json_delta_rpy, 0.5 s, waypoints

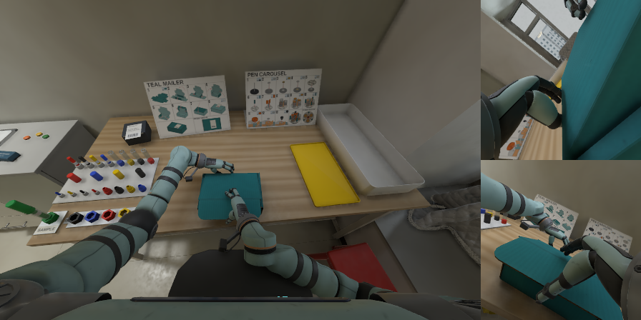R 309 43 128, 32 44 -84, 93 2 36, 81, tips 14 -12 103, 18 86 105, 4 88 106. L 491 62 63, 6 -47 -88, 1 88 -47, 36, tips 13 -15 104, 17 -64 105, 4 -64 105. Base. Head 0 49. Camera 90 0 664, 62 0 -78, 0 -100 0

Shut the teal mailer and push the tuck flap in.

{"right": {"position": {"x": 19.3, "y": 0.7, "z": -16.3}, "rotation": {"roll": 0.5, "pitch": -15.6, "yaw": -0.1}, "grip": 0.91, "thumb": {"thumb_x": -1.7, "thumb_y": 7.1, "thumb_z": 1.9}, "index": {"index_x": 0.0, "index_y": 1.7, "index_z": 0.1}, "middle": {"middle_x": 0.0, "middle_y": -0.3, "middle_z": 0.2}}, "left": {"position": {"x": -0.5, "y": 0.0, "z": -0.2}, "rotation": {"roll": 0.0, "pitch": 0.0, "yaw": -0.1}, "grip": 0.45, "thumb": {"thumb_x": -0.1, "thumb_y": -0.1, "thumb_z": 0.0}, "index": {"index_x": 0.4, "index_y": 0.1, "index_z": 1.0}, "middle": {"middle_x": 0.2, "middle_y": -0.5, "middle_z": -0.4}}, "base": {"forward": 0.1, "left": 0.1, "turn_left": 0.0}}
